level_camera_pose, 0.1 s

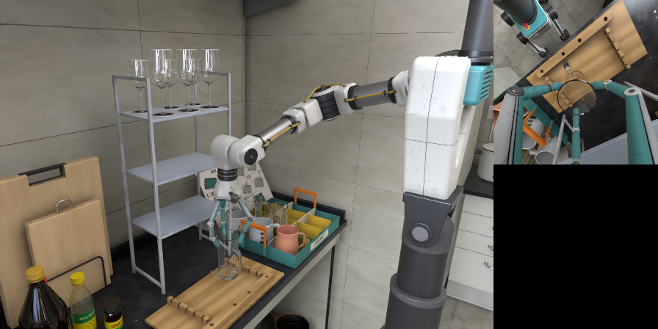R -55 570 1009, 0 100 0, -97 0 23, 65, tips 0 -37 198, 35 21 199, -34 21 199. Base. Camera 746, 0 31 95, 100 -1 0
R486642502500600500403500523065t500500500i500500500m500500500 B500500500

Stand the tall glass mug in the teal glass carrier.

R493630509500600500401500513050t500529492i461477487m539477487
